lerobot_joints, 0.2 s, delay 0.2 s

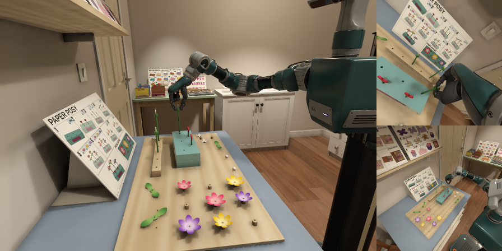R joints 70 50 -50 101 63 -83 26, 601 -191 188, 1 -1 -100, 97 26 1, 4, tips 15 33 124, 16 59 125, 6 45 63, -10 43 56, -22 42 51. Torso joints 616. Base. Camera 490 691 404, 7 -94 -32, -100 -7 -3
{"j1.pos": 69.6, "j2.pos": 50.3, "j3.pos": -49.9, "j4.pos": 101.5, "j5.pos": 62.9, "j6.pos": -82.7, "j7.pos": 26.4, "grip.pos": 4, "thumb_x.pos": 15.3, "thumb_y.pos": 33.4, "thumb_z.pos": 124.0, "index_x.pos": 15.7, "index_y.pos": 59.2, "index_z.pos": 125.2, "middle_x.pos": 6.5, "middle_y.pos": 45.1, "middle_z.pos": 62.7, "ring_x.pos": -10.4, "ring_y.pos": 42.6, "ring_z.pos": 56.0, "little_x.pos": -22.0, "little_y.pos": 42.0, "little_z.pos": 51.1, "t1.pos": 615.9, "forward.pos": 0.0, "left.pos": 0.0, "turn_left.pos": 0.0}

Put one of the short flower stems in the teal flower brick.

{"j1.pos": 68.5, "j2.pos": 50.4, "j3.pos": -50.1, "j4.pos": 101.7, "j5.pos": 62.3, "j6.pos": -81.7, "j7.pos": 26.5, "grip.pos": 0, "thumb_x.pos": 16.1, "thumb_y.pos": 43.8, "thumb_z.pos": 120.6, "index_x.pos": 17.7, "index_y.pos": 49.0, "index_z.pos": 122.2, "middle_x.pos": 6.4, "middle_y.pos": 45.2, "middle_z.pos": 63.3, "ring_x.pos": -10.2, "ring_y.pos": 42.5, "ring_z.pos": 56.1, "little_x.pos": -21.6, "little_y.pos": 41.9, "little_z.pos": 51.1, "t1.pos": 615.9, "forward.pos": 0.0, "left.pos": 0.0, "turn_left.pos": 0.0}
